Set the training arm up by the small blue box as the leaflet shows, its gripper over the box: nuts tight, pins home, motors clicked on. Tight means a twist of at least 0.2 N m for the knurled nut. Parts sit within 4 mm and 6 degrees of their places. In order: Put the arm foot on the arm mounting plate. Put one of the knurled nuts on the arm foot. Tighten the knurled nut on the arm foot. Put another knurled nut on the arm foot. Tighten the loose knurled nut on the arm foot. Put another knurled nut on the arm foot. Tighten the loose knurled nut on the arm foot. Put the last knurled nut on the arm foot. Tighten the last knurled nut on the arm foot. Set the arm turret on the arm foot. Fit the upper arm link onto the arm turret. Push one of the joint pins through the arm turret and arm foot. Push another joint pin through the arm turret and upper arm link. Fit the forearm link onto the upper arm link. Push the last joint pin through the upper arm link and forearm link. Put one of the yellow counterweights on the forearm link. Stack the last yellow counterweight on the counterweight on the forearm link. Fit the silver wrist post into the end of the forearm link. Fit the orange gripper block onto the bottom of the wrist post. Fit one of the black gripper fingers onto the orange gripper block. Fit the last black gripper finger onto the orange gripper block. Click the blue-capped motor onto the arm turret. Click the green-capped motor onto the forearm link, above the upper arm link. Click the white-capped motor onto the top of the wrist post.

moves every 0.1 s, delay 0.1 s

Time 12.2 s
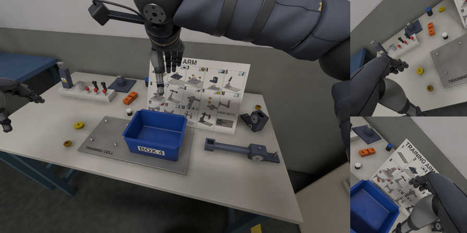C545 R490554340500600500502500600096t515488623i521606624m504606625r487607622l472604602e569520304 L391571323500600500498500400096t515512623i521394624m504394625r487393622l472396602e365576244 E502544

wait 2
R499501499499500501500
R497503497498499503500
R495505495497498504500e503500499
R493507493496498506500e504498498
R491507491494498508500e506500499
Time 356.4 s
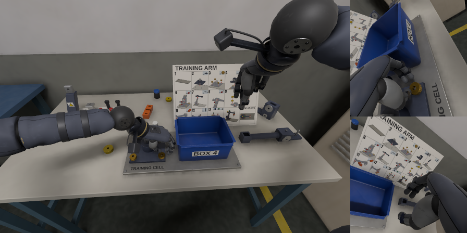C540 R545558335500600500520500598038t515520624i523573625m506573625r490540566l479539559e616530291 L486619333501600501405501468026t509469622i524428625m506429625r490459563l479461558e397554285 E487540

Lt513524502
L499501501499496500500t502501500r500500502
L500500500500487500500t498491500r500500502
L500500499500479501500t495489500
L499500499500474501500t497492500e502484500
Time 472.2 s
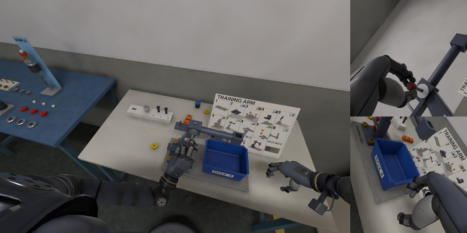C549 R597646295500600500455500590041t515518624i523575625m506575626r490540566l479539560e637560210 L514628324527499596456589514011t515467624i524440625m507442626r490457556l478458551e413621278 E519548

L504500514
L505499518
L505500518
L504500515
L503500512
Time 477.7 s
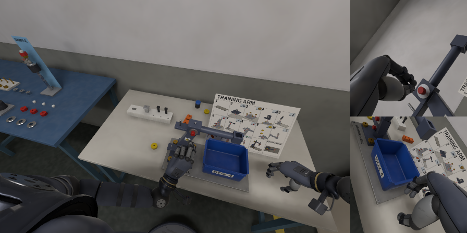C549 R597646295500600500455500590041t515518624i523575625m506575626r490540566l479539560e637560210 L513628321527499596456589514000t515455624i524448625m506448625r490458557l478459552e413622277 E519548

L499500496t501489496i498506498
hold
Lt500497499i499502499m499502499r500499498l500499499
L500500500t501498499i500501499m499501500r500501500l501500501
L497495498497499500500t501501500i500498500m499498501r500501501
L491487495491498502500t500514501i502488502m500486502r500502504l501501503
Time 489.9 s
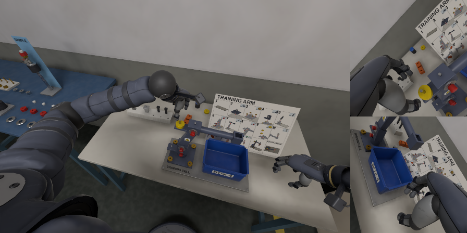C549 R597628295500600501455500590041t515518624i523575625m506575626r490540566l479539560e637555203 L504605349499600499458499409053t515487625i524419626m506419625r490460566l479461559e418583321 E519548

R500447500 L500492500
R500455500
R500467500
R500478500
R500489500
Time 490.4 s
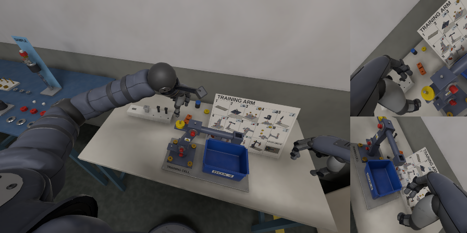C549 R597603295500600500455500589041t515518624i523575625m506575626r490540566l479539560e636552199 L504602349499600499458499409053t515487625i524419626m506419625r490460566l479461559e419582321 E519548

R500496501
hold
hold
B500500501
B500500507
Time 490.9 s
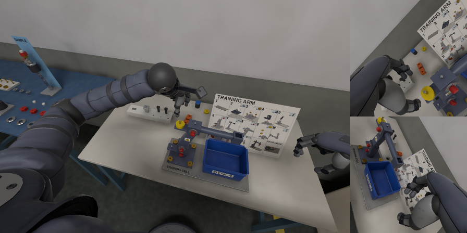C549 R597601295500600500455500589041t515518624i523575625m506575626r490540566l479539560e636552200 L504602349499600499458499409053t515487625i524419626m506419625r490460566l479461559e419582321 E519548

B500500519
R499500500 L498500500 B500500533
R498500501 B500500545
B500500555
B500500563
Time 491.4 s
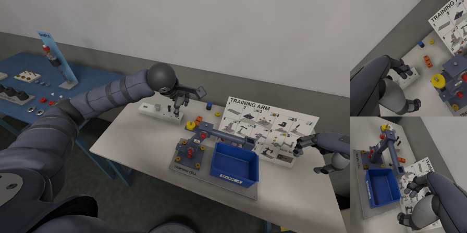C549 R596602295500600500455500589041t515518624i523575625m506575626r490540566l479539560e636552200 L504602349499600499458499409053t515487625i524419626m506419625r490460566l479461559e418582321 E519548

R499500501 L499500500 B500500569
B500500573
B500500575
B500500573
B500500569
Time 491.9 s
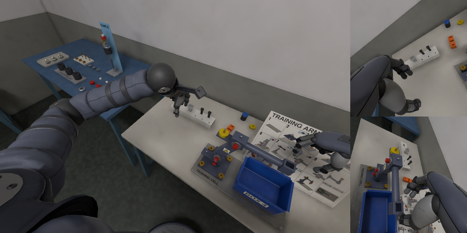C549 R596602295500600500455500589041t515518624i523575625m506575626r490540566l479539560e636552200 L504602349499600499458499409053t515487625i524419626m506419625r490460566l479461559e418582321 E519548

R500499499 B500500563
B500500554
B500500544
B500500532
R501500499 L501500499 B500500519
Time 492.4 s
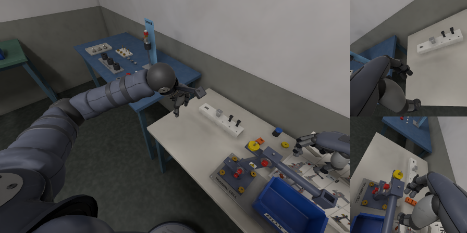C549 R596601295500600500455500589041t515518624i523575625m506575626r490540566l479539560e636552199 L504602348499600499458499409053t515487625i524419626m506419625r490460566l479461559e419582321 E519548

L502500499 B502500507
R501500498 B511500500
B525500498
B539500499
B549500499
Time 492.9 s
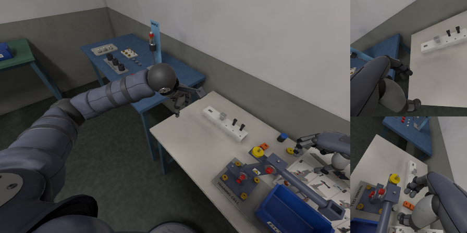C548 R597601296500600501455499590041t515518624i523575625m506575626r490540566l479539560e637552202 L504602349499600500458499409053t515487625i524419626m506419625r490460566l479461559e419582323 E519548

B555500499
B554500499
B548500500
B537500500
B523500500
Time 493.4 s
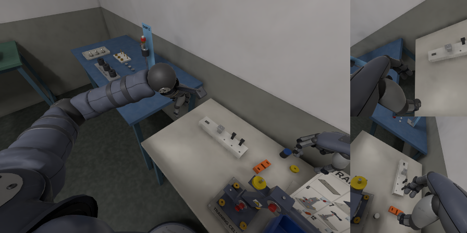C549 R596602295500600500455500589041t515518624i523575625m506575626r490540566l479539560e636552198 L504603348499600499458498409053t515487625i524419626m506419625r490460566l479461559e418582320 E519548

B509500499
B501500494
B499500486
B499500477
R502501501 L502500501 B500500469
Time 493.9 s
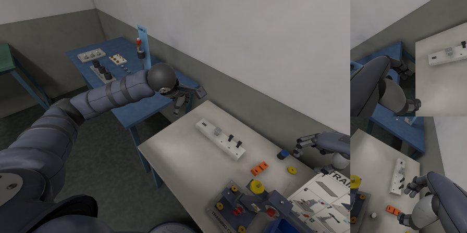C549 R597601295500600500455500589041t515518624i523575625m506575626r490540566l479539560e637552200 L504602349499600499458499409053t515487625i524419626m506419625r490460566l479461559e419582322 E519548

L503501502 B500500461
R502501500 B500500454
B500500447
R500499497 B500500440
B500500435
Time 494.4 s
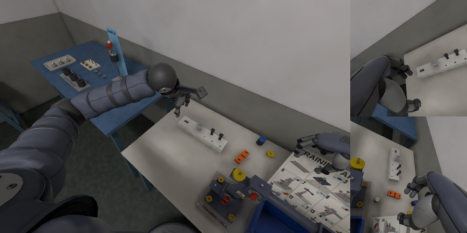C549 R597601295500600500455500589041t515518624i523575625m506575626r490540566l479539560e636552199 L504602348499600499458499409053t515487625i524419626m506419625r490460566l479461559e419582321 E519548

L501500500 B500500430
L501500500500501500500 B500500426
B500500423
B500500421
B500500419
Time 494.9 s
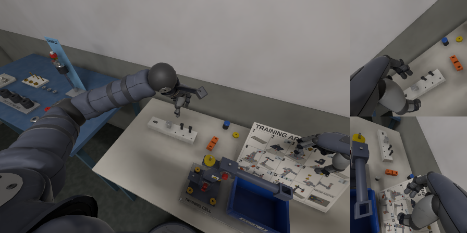C549 R597602295500600500455500589041t515518624i523575625m506575626r490540566l479539560e636552199 L505602348499600499458499409053t515487625i524419626m506419625r490460566l479461559e419582321 E519548

B500500418
R500500499 L500500500 B500500419
B500500421
B500500423
B500500426
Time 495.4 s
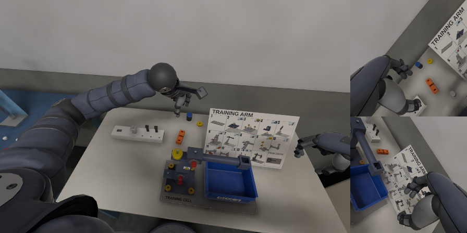C549 R597602294500600500455500589041t515518624i523575625m506575626r490540566l479539560e636552199 L505602348499600499458499409053t515487625i524419626m506419625r490460566l479461559e419582321 E519548

B500500430
B500500435
R499499501 L499500500 B500500440
B500500447
B500500454
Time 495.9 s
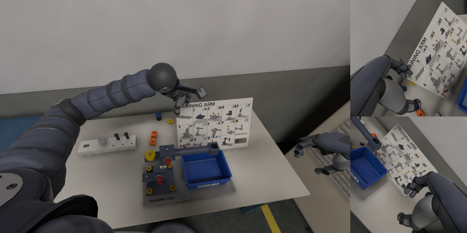C549 R597601295500600500455500589041t515518624i523575625m506575626r490540566l479539560e636552199 L505602348499600499458499409053t515487625i524419626m506419625r490460566l479461559e419582321 E519548

B500500462
L498500500 B500500470
R499500501 B500500478
B500500486
R499500501 L499500501500499500500
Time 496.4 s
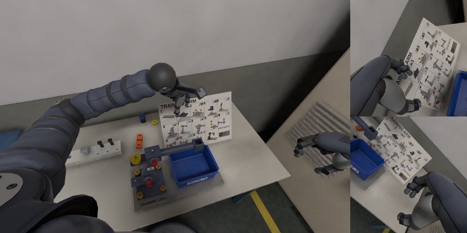C549 R597601295500600500455500590041t515518624i523575625m506575626r490540566l479539560e636552200 L504602348499600499458499409053t515487625i524419626m506419625r490460566l479461559e418582321 E519548

hold
L499500500
hold
hold
hold
hold
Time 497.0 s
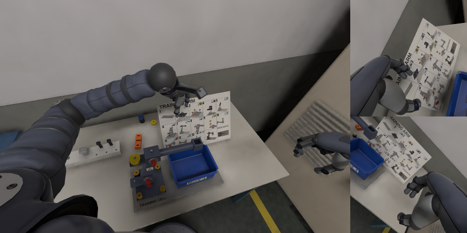C549 R597601295500600500455500590041t515518624i523575625m506575626r490540566l479539560e636552200 L504602348499600499458499409053t515487625i524419626m506419625r490460566l479461559e418582321 E519548

R500503500e500504500 L500504500e500504500
R500510500e500510500 L500510500e500510500
R500516500e500516500 L500516500e500516500
R500521500e500519500 L500521500e500520499
R500525500e500520500 L500525500e499522499
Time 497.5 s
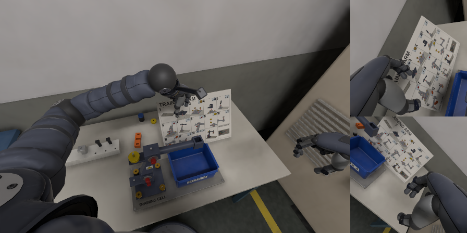C549 R597602295500600500455500589041t515518624i523575625m506575626r490540566l479539560e636552200 L504603348499600499458499409053t515487625i524419626m506419625r490460566l479461559e418582321 E519548

R500524500e500521500 L500524500e499522499
R500520500e500521500 L500521500e500521500
R499520500e500520500 L500519500e500520500
R500520500e500520500 L500519500e500520500
R500520499e500520500 L500519500e500520500
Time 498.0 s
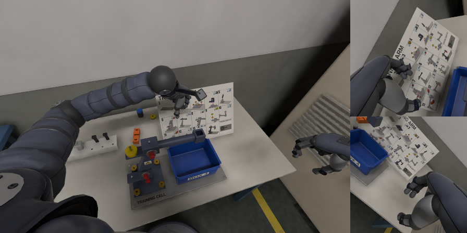C549 R597603295500600500455500589041t515518624i523575625m506575626r490540566l479539560e636551200 L504604349499600499458499409053t515487625i524419626m506419625r490460566l479461559e418582320 E519548

R500519500e500520500 L500519500e500519500
R500518500e500519500 L500519499e500519500
R500517500e500518500 L500518500e500518500
R500518500e500518500 L500518500e500518500
R500518500e500518500 L500517500e500518500
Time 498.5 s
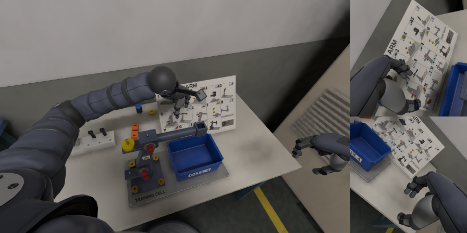C549 R597603295500600500455500590041t515518624i523575625m506575626r490540566l479539560e636552200 L504604349499600499458499409053t515487625i524419626m506419625r490460566l479461559e418582320 E519548

R500517500e500518500 L500517500e500518500
R499514500e500517500 L500514500e500516501
R499508500e500513500 L500508500e501511502
hold
hold
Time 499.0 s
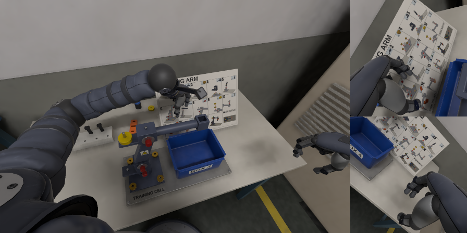C549 R597601295500600500455500589041t515518624i523575625m506575626r490540566l479539560e636552200 L504602348499600499458499409053t515487625i524419626m506419625r490460566l479461559e419582321 E519548

R500500499 L499500499
hold
hold
L497489504500501500500t500501500i500499500m500499500
L494477508500503500500
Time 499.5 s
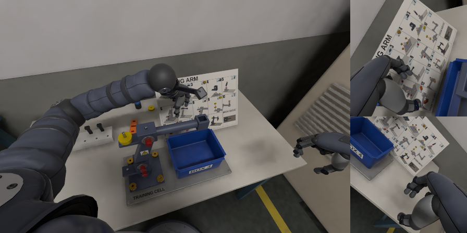C549 R597602295500600500455500589041t515518624i523575625m506575626r490540566l479539560e636552199 L504601349499600499458499409053t515487625i524419626m506419625r490460566l479461559e418581321 E519548

R500500500 L489466515500505500500
L483462523500507500500
L476463532500508499500
L470470539500509499500
L466483545500510500500
